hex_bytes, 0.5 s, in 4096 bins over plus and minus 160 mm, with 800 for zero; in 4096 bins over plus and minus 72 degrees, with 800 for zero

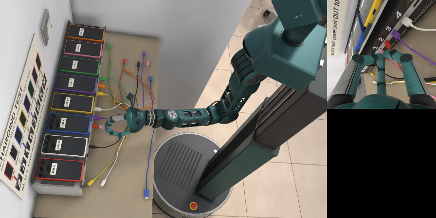R -30 1133 523, -88 46 -10, 46 89 5, 4, tips 0 -4 147, 12 7 152, -11 6 151. Base. Camera 1228, 15 87 47, 99 -17 0

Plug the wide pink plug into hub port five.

8A68269877C58A5851FFF8008018108068018137E780A819800800800
